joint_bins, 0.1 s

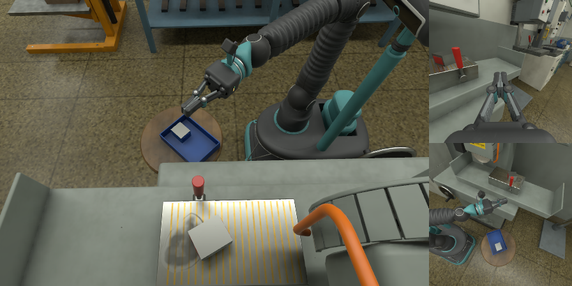R joints -36 -10 102 103 11 69, 499 378 1049, 68 73 1, 73 -67 14, 0. Torso joints 142. Camera 440 701 1485, 1 -48 -88, -100 1 -2

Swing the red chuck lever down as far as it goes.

123 132 122 122 119 142 0 128
